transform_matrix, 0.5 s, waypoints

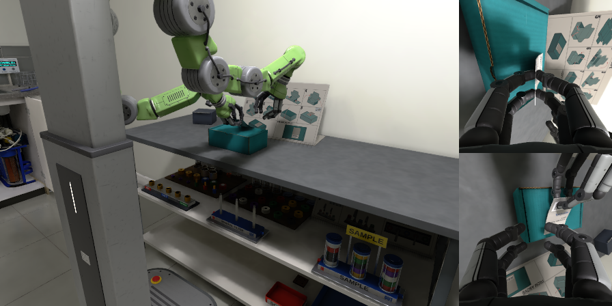R 584 -135 164, -13 42 -90, 9 91 42, 30, tips 19 -23 146, 18 23 147, -18 23 147, -18 -23 146. L 531 -36 132, 77 0 -64, 64 -1 77, 0, tips 18 5 145, 18 -6 145, -18 -5 145, -18 6 145. Base. Camera -468 -758 421, 75 57 -34, 61 -79 0
right matrix: -0.988 0.092 -0.126 0.584 0.030 0.905 0.424 -0.135 0.153 0.415 -0.897 0.164; gripper: 0.030; thumb: 0.019 -0.023 0.146; index: 0.018 0.023 0.147; middle: -0.018 0.023 0.147; ring: -0.018 -0.023 0.146
left matrix: 0.005 0.642 0.766 0.531 1.000 -0.006 -0.002 -0.036 0.003 0.766 -0.642 0.132; gripper: 0.000; thumb: 0.018 0.005 0.145; index: 0.018 -0.006 0.145; middle: -0.018 -0.005 0.145; ring: -0.018 0.006 0.145
base: 0.000 0.000 0.000

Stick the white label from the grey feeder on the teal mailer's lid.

right matrix: -0.988 0.092 -0.127 0.584 0.030 0.906 0.423 -0.134 0.154 0.414 -0.897 0.164; ring: -0.018 -0.023 0.147
left matrix: 0.008 0.643 0.766 0.525 1.000 -0.006 -0.005 -0.035 0.002 0.766 -0.643 0.113; thumb: 0.018 -0.010 0.137; index: 0.018 0.013 0.134; middle: -0.018 0.013 0.134; ring: -0.018 -0.016 0.132
